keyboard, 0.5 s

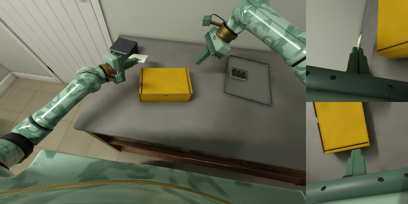R 192 385 415, -43 90 0, -2 -1 100, 0. L -79 393 423, 70 21 68, -5 97 -25, 0. Base. Head 8 61. Camera 537, 0 87 49, 100 0 0

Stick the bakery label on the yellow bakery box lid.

L> d66 f1 s68 q7 x1
